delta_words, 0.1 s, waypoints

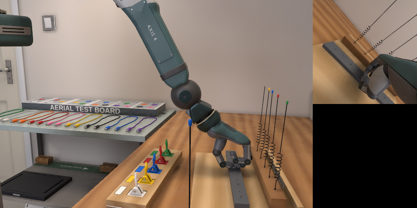R 199 322 745, 6 100 -4, 99 -6 -12, 0, tips 18 38 106, 19 52 107, 6 44 72. Base. Camera 342, 0 19 98, 100 1 0

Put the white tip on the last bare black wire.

R up 14 tipaway 0t500501499i500499500m500500500 B501500500
